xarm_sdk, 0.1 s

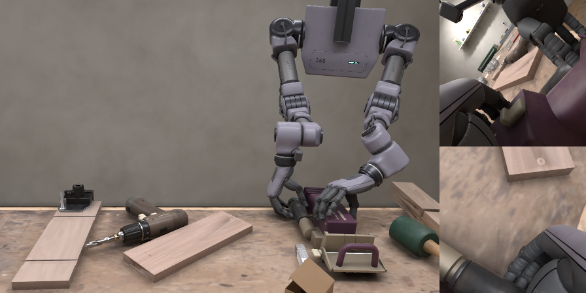R 607 -104 26, -2 63 -78, 23 -75 -62, 32, tips 8 15 123, 22 63 125, 5 63 125, -12 63 121, -31 60 109. L 691 -7 56, 37 -16 -92, -30 91 -28, 72, tips 5 -4 123, 24 -90 125, 5 -91 125, -15 -95 122, -37 -91 108. Base. Camera 1658 -130 511, -94 -18 -28, -21 98 6
right.set_servo_cartesian([607.2, -104.4, 25.9, -141.4, -7.2, 11.0])
right.set_gripper_position(286)
right.move_thumb(8.2, 15.3, 123.2)
right.move_index(21.8, 62.5, 124.9)
right.move_middle(5.0, 62.7, 125.5)
right.move_ring(-12.2, 63.0, 121.1)
right.move_little(-30.7, 59.5, 109.0)
left.set_servo_cartesian([691.2, -7.1, 55.9, -163.2, 16.8, -156.9])
left.set_gripper_position(637)
left.move_thumb(5.0, -4.0, 123.1)
left.move_index(24.5, -90.3, 125.4)
left.move_middle(5.0, -91.5, 125.5)
left.move_ring(-15.1, -95.5, 122.1)
left.move_little(-37.4, -91.5, 108.1)
base.move(0.0, 0.0, 0.0)

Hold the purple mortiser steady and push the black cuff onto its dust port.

right.set_servo_cartesian([615.3, -109.3, 23.8, -142.1, -9.2, 12.1])
right.set_gripper_position(155)
right.move_thumb(24.1, 83.0, 87.0)
right.move_index(19.0, 31.9, 109.2)
right.move_middle(5.0, 44.4, 116.3)
right.move_ring(-12.1, 56.2, 118.8)
right.move_little(-31.4, 58.1, 108.6)
left.set_servo_cartesian([683.9, -11.7, 49.8, -162.9, 16.9, -158.5])
left.set_gripper_position(504)
left.move_thumb(20.0, -70.7, 99.1)
left.move_index(22.1, -61.5, 124.8)
left.move_middle(5.0, -76.0, 123.6)
left.move_ring(-14.2, -86.2, 122.6)
left.move_little(-37.7, -91.7, 108.7)
base.move(0.1, 0.1, 0.0)
